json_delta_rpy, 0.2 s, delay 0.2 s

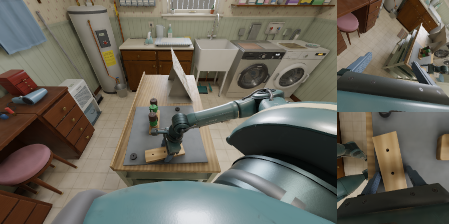R 346 -184 25, 11 28 -96, 94 -33 1, 72. L 355 413 347, 65 -41 -64, -23 -91 35, 110. Base. Head -32 44. Camera 99 -44 572, 61 -38 -70, -54 -84 0

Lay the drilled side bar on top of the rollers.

{"right": {"grip": 0.43}}
